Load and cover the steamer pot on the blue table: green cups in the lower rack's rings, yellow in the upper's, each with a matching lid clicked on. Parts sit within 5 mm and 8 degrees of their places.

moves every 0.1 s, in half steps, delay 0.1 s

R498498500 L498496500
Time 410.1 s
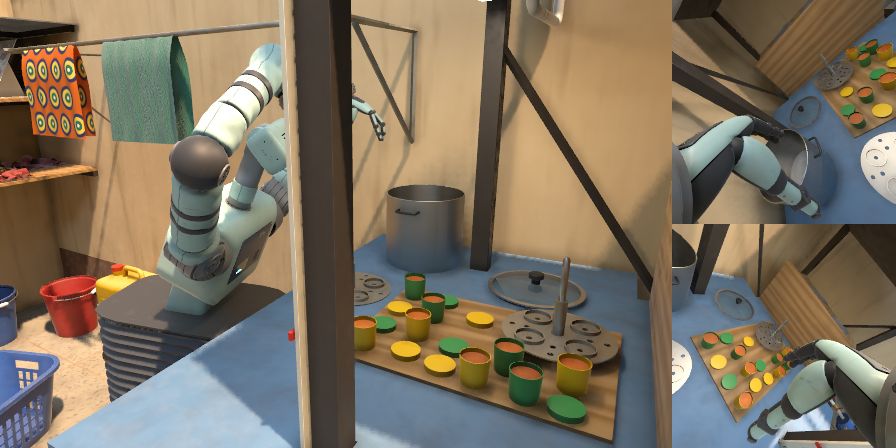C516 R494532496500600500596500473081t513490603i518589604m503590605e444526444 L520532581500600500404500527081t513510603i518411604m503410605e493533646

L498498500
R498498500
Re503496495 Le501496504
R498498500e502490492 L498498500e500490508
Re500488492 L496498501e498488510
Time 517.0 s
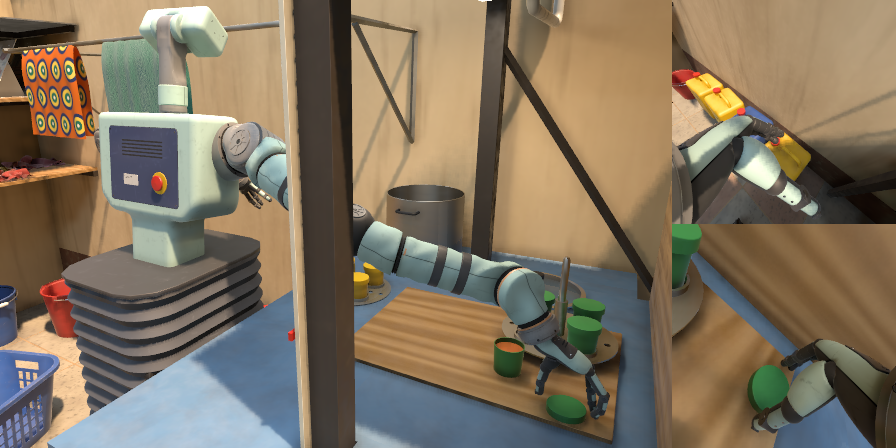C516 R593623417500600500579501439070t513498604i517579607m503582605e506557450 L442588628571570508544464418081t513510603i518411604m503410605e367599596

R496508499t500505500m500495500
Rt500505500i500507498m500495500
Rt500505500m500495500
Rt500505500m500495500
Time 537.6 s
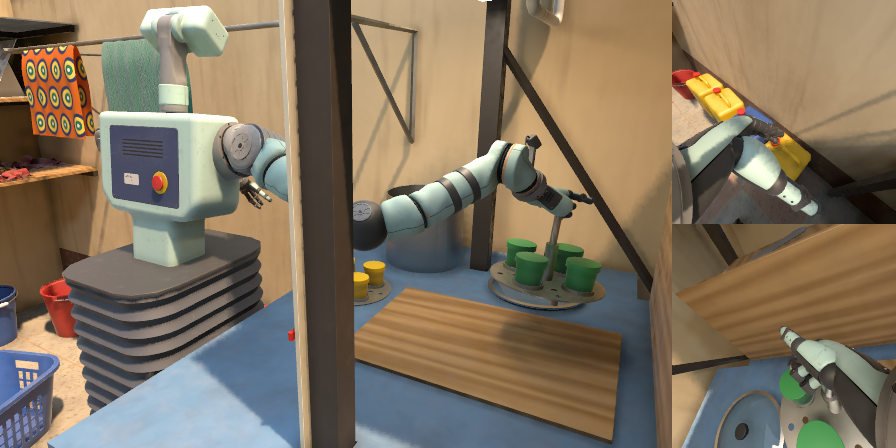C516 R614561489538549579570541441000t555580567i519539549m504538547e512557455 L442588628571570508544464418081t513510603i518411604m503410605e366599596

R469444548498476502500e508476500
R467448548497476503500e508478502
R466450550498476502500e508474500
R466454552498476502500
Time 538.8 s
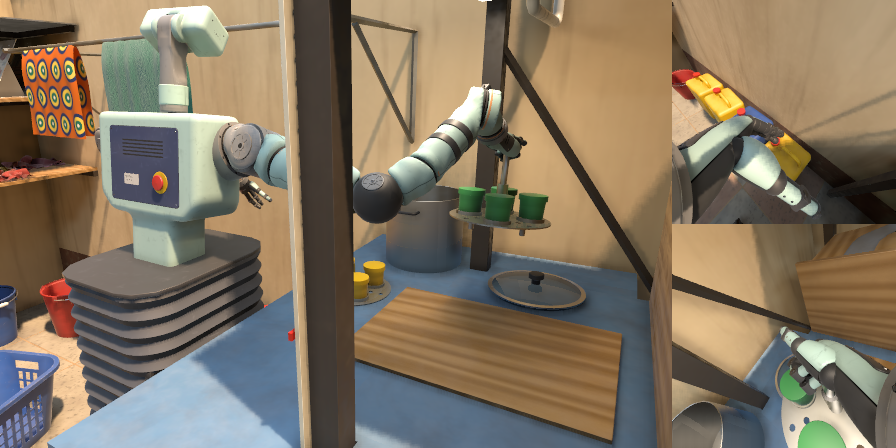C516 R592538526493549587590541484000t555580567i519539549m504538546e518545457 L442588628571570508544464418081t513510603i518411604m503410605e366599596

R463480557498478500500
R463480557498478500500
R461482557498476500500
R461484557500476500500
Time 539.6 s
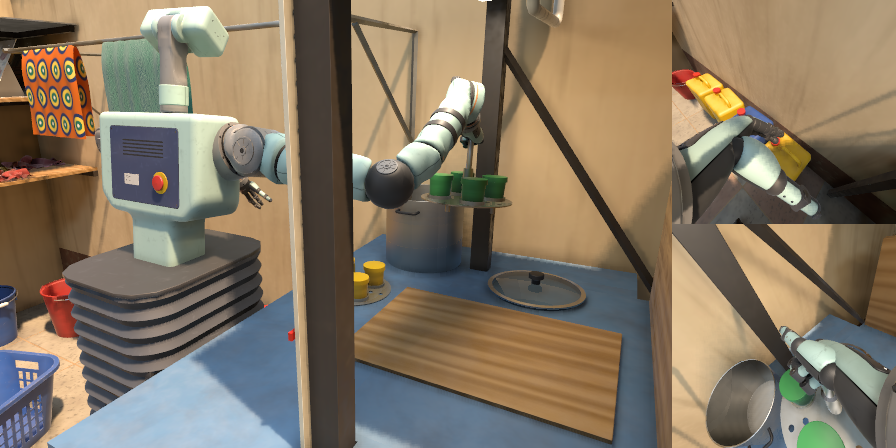C516 R575534552463548579590541517000t555580567i519539549m504538546e524540465 L442588628571570508545464418081t513510603i518411604m503410605e366599596

R461492555498478500500e515486526
R464492551498478500500e514490528
R470492544498480498500e513488525
R473494537498484498500e511490523
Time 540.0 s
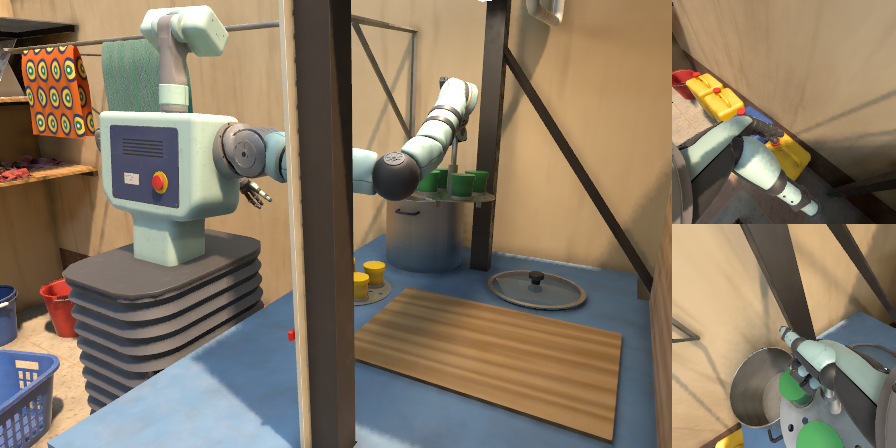C516 R567534563450548572585541532000t555580567i519539549m504538546e527538471 L442588628571570508545464418081t513510603i518411604m503410605e366599596

R479492528498488498500e508492518
R483492521498492498500e506490512
R487492511498494500500e504494509
R493492505e501498504
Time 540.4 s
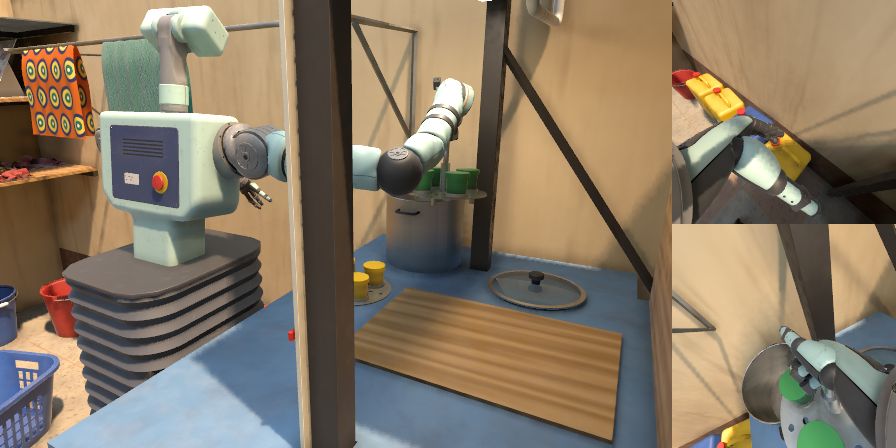C516 R564534570444548568582541539000t555580567i519539549m504538546e529536475 L442588628571570508545464418081t513510603i518411604m503410605e366599596

Re500492500
R496492499497500495500
hold
hold
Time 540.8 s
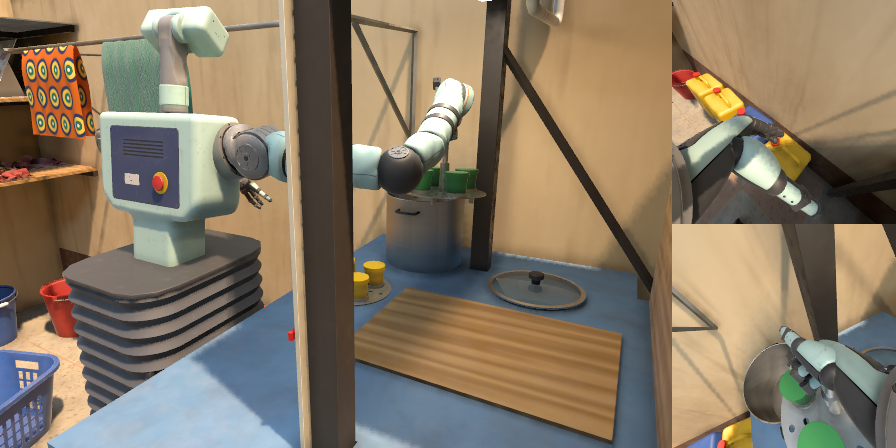C516 R563534570443548567582541540000t555580567i519539549m504538546e530536476 L442588628571570508544464418081t513510603i518411604m503410605e367599596

R495492497497500495500
R494492499
R491492504
R485490511
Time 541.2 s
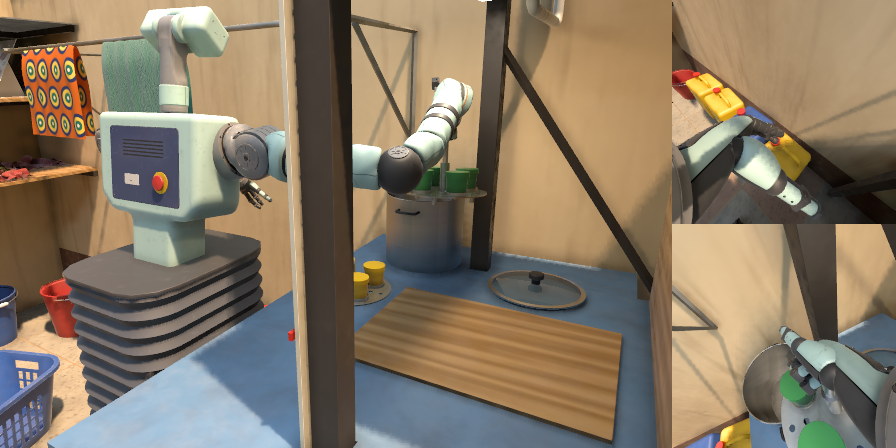C516 R563534570444548567582540540000t555580567i519539549m504538546e530536475 L442588628571570508544464418081t513510603i518411604m503410605e367599596

R478490524
R474490533499502496500
R471490545
R471492557
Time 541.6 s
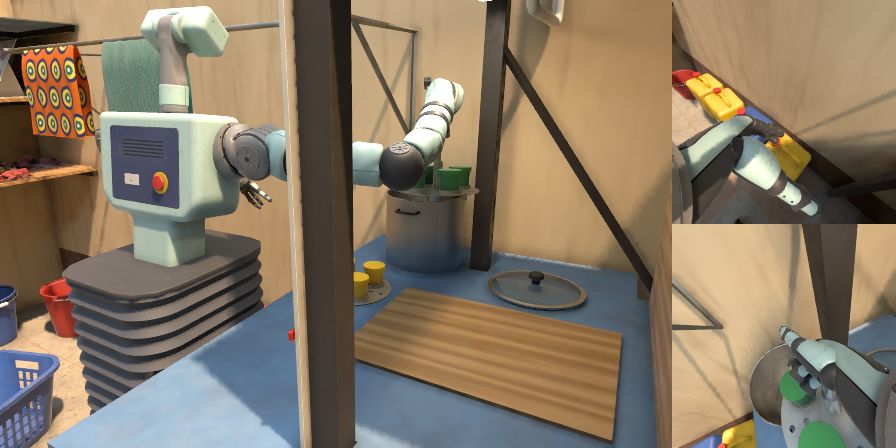C516 R559534577445549567583539540000t555580567i519539549m504538546e531535477 L442588628571570508545464418081t513510603i518411604m503410605e367599596

R473492566501502496500
R480492571
R489492575
R499490576501502496500
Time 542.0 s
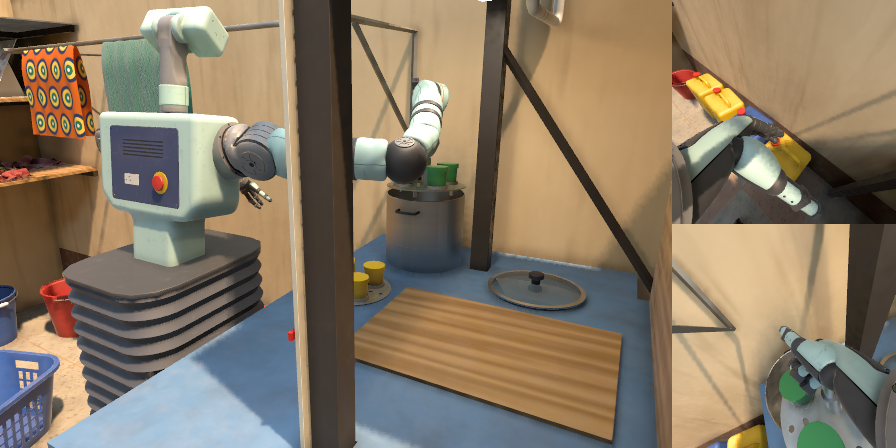C516 R555534592445548568583538540000t555580567i519539549m504538546e534533487 L442588628571570508545464418081t513510603i518411604m503410605e367599596

R505490569
R507490559
R508492545499504496500
R507492532
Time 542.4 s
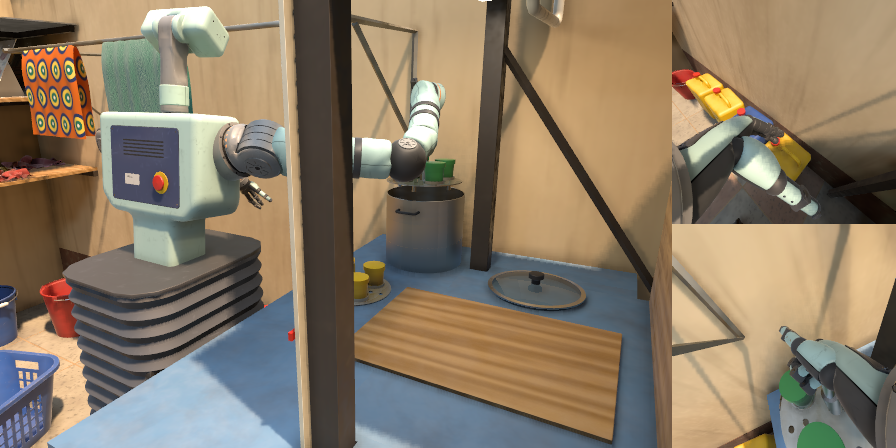C516 R557534607446548569584538540000t555580567i519539549m504538546e536535502 L442588628571570508545464418081t513510603i518411604m503410605e367599596

R505492522
R504492511
R499496504
R496502499
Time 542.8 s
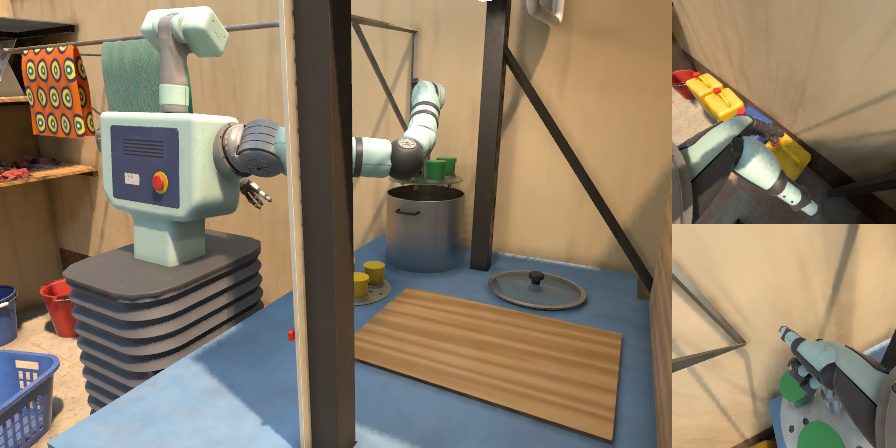C516 R559534612447548570584537539000t555580567i519539549m504538546e536536509 L442588628571570508544464418081t513510603i518411604m503410605e367599596

R497512497e495522503
R497522497e495526503
R497536497e495524495
R497550497e494528490
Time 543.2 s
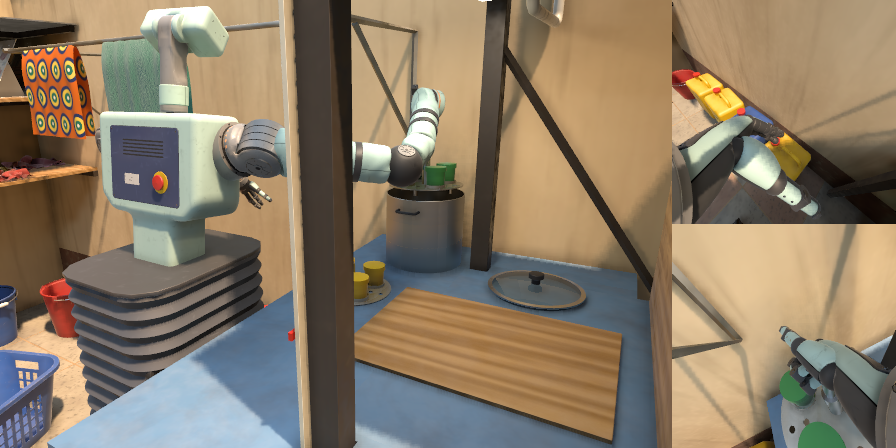C516 R559539612447548570585537539000t555580567i519539549m504538546e536540509 L442588628571570508544464418081t513510603i518411604m503410605e367599596

R497564497e492538492
R497572497e491540494
R498576498e489540493
R498576500e487540495
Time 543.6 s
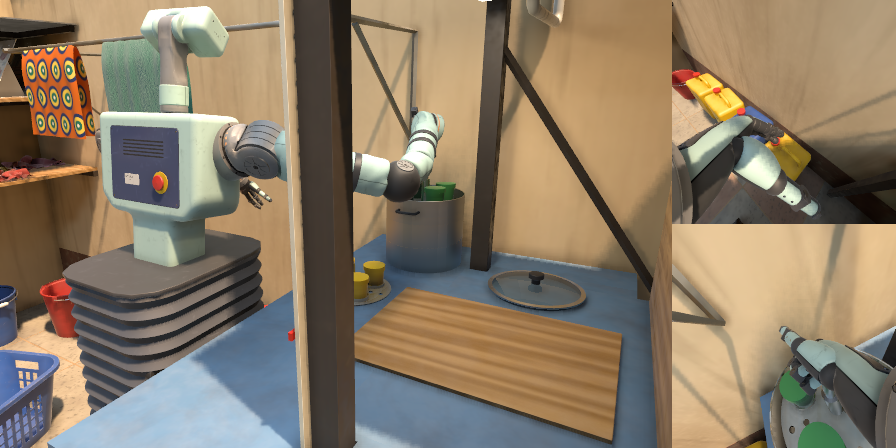C516 R559555612447548570585537539000t555580567i519539549m504538546e534548507 L442588628571570508544464418081t513510603i518411604m503410605e367599596

R496574499e486540499
R497574497e486538499
R497576497e484538500
R497574497e483538504
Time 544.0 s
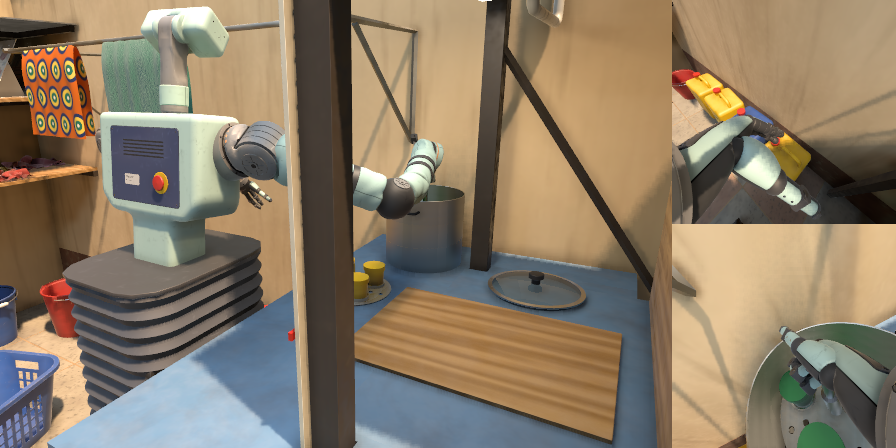C516 R560573612447548570584537539000t555580567i519539549m504538546e531557505 L442588628571570508544464418081t513510603i518411604m503410605e367600596

R499562496e485530505
R497550495e487524503
R497534493e491516502
R497518493e496508501
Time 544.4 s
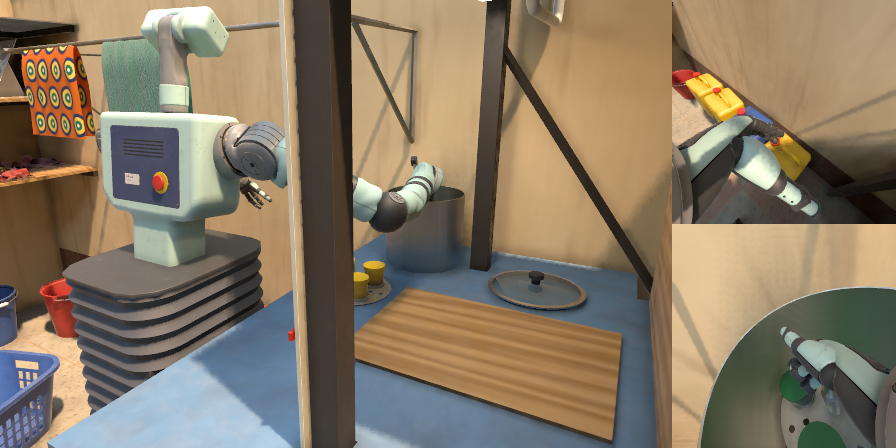C516 R560588611447548570584537539000t555580567i519539549m504538546e528565506 L442588628571570508544464418081t513510603i518411604m503410605e367599596

R498508491e498502500
R497502493e498500500
Re499500504
hold
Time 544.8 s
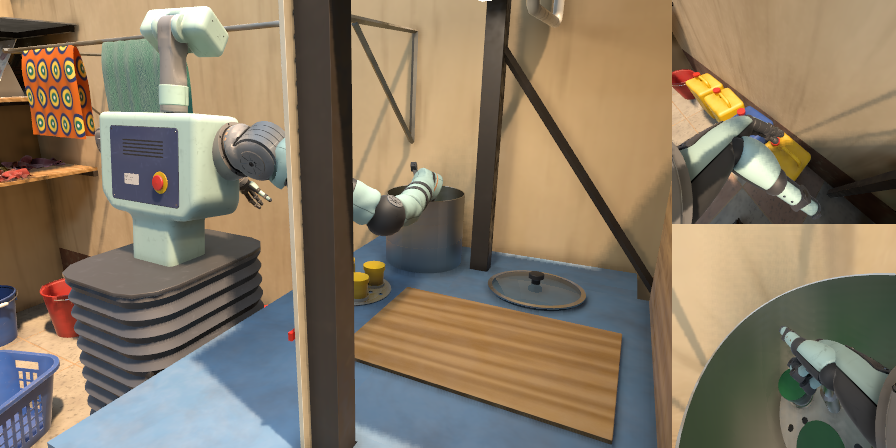C516 R560591610447548570585536539000t555580567i519539548m504538546e527567505 L442588628571570508544464418081t513510603i518411604m503410605e367599596

R498496500
hold
R498492498497500497500
hold
R496492499
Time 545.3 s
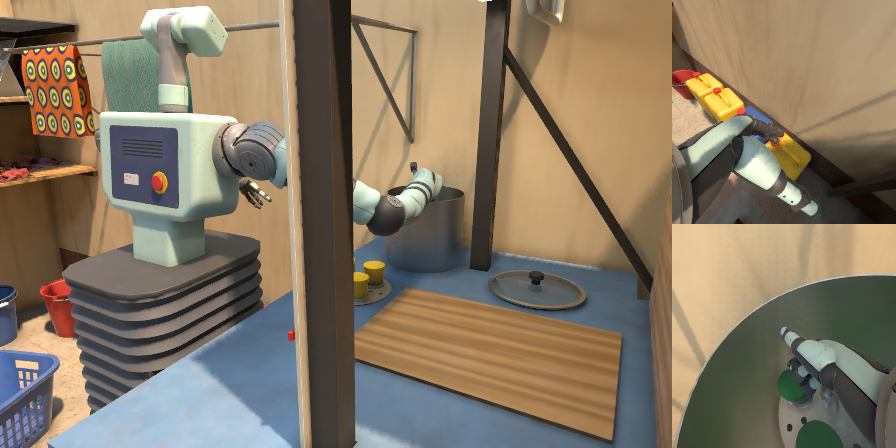C516 R560591610448549570585536538000t555580567i519539548m504538546e527567505 L442588628571570508544464418081t513510603i518411604m503410605e367599596

hold
hold
hold
R496496499502500500500i500502497m500502496
Ri500500503m500500505
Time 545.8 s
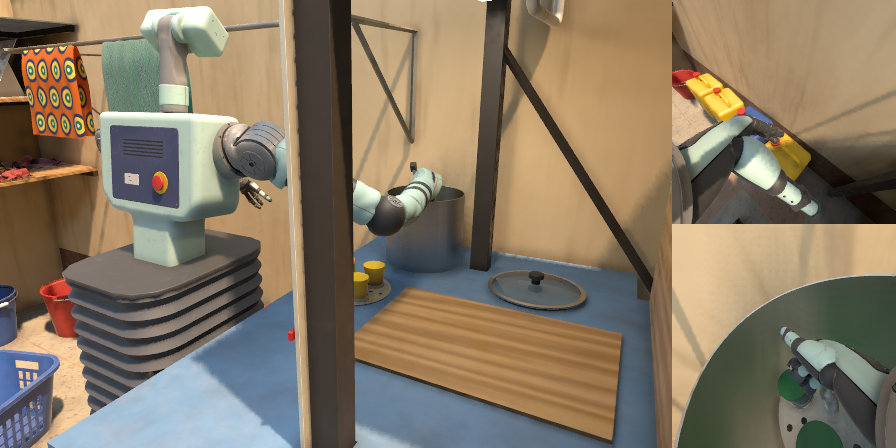C516 R560591610448548570585536539000t555580567i519539548m504538546e527567505 L442588628571570508544464418081t513510603i518411604m503410605e367599596

R496496499498500500500i499504520m501504524
R498496500i500512529m501516536
Ri500513526m500520533
Rm500516517
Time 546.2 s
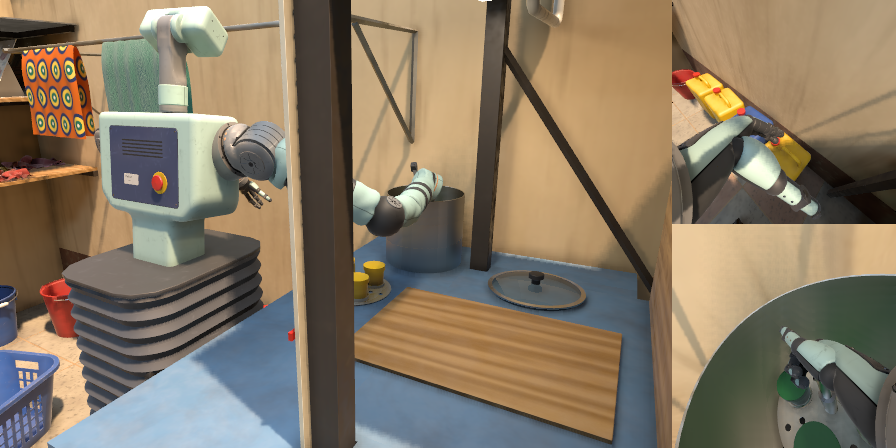C516 R560591610448548571585536539000t554580567i518543570m504543573e526567505 L442588628571570508544464418081t513510603i518411604m503410605e367599596

Ri500508506m500509506
hold
hold
hold
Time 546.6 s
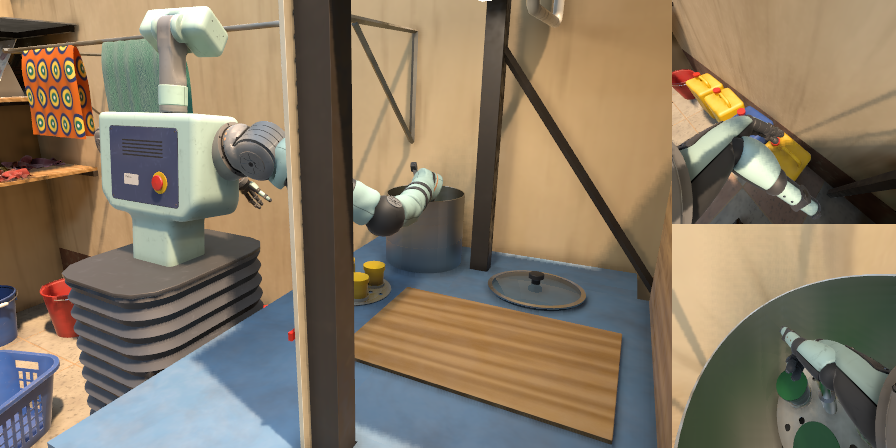C516 R560591610448548570585536539000t554580567i519554580m504556584e526567505 L442588628571570508544464418081t513510603i518411604m503410605e367599596

hold
hold
R496496499
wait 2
R496490499t499501500i500504503m500505504
R496480499
R496462499500500500500m500504503
R496442499
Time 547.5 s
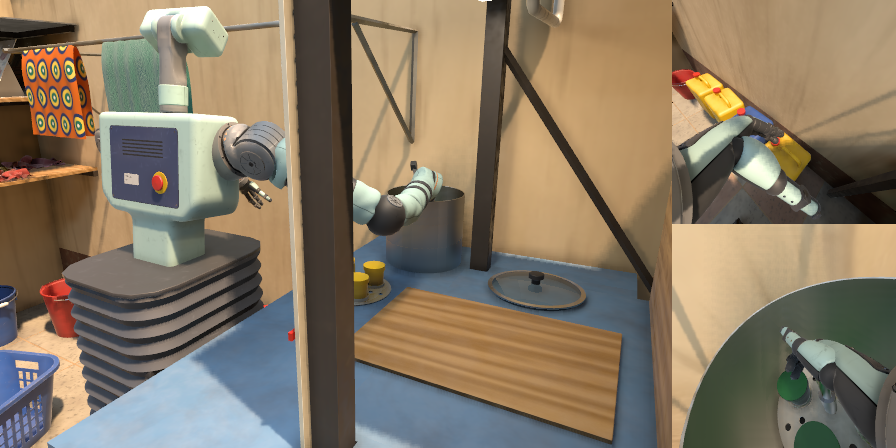C516 R560589610447548570585536539000t554581567i519557582m504559587e527566505 L442588628571570508544464418081t513510603i518411604m503410605e367599596

R496426499t501499500
R496418499
R496430499
R496450499
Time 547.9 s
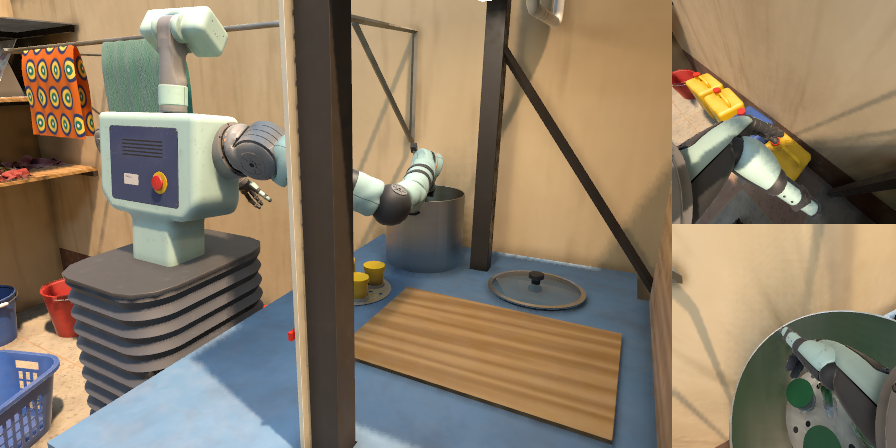C516 R559575610448548570585536538000t554581567i519558583m504561588e530559504 L442588628571570508544464418081t513510603i518411604m503410605e367599596

R496472499
hold
hold
R498496500
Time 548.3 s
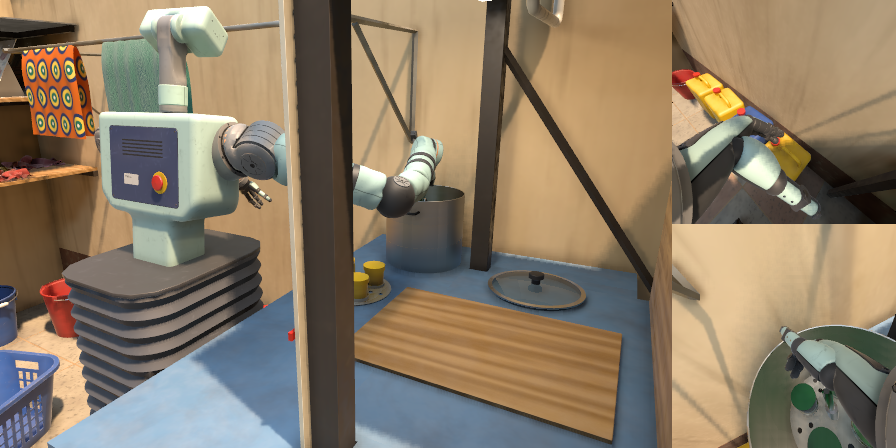C516 R559569610447548570585536539000t555580567i519558583m504561588e532556504 L442588628571570508544464418081t513510603i518411604m503410605e367599596

Ri500500501
Rt506493505i500502507m500498499
Rt510470520i498511518m500490495
Rt497444533i496523520m500481487
Rt466425533i495526513m501480479
Rt454435520i496517504m501485480
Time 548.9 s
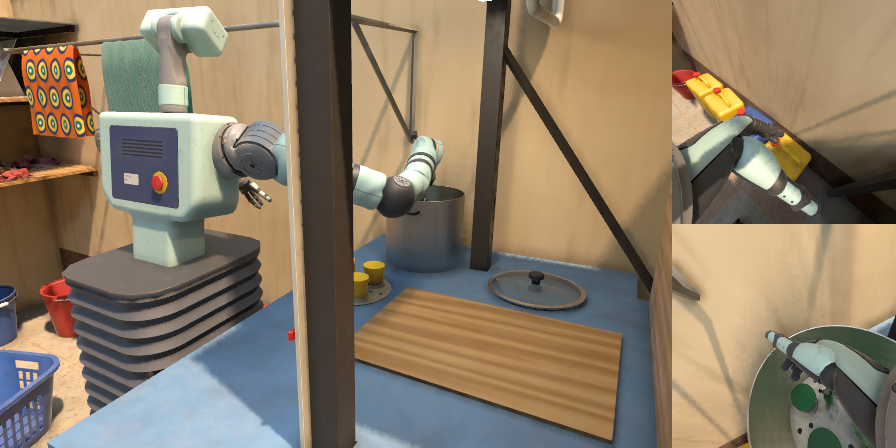C516 R559569610447548570585536539000t563557584i517569600m504552583e532556504 L442588628571570508544464418081t513510603i518411604m503410605e367599596

Rt462457506i498509499
Rt480478497i499503499m500497494
Rt492490498
Rt493496499
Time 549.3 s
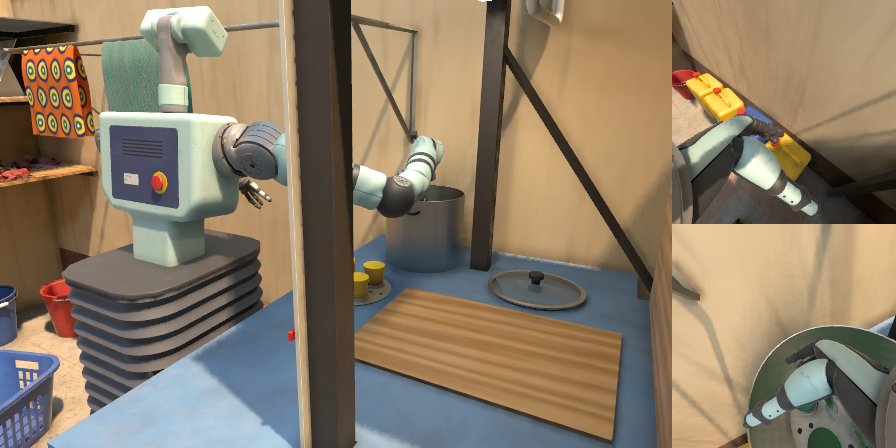C516 R559569610447548570585536539057t520493605i513588604m505537564e532556504 L442588628571570508544464418081t513510603i518411604m503410605e367599596

Rm500500499
hold
hold
hold
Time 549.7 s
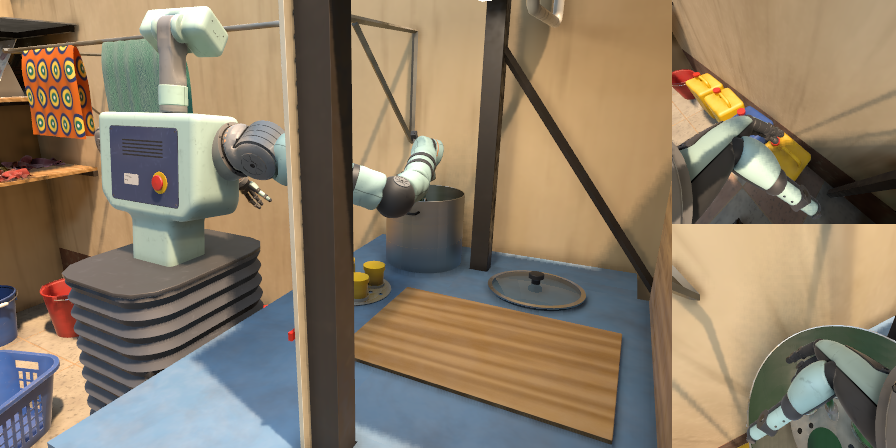C516 R559569610447548570585536539061t513489603i513589604m505537562e532556504 L442588628571570508544464418081t513510603i518411604m503410605e367599596

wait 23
R484488482497492495500t500508502i500490502
R468480462494484490500t500514502i499485502
R455480445490478488500t500515501i500483501
R445482434489472485500t500511500i500489500
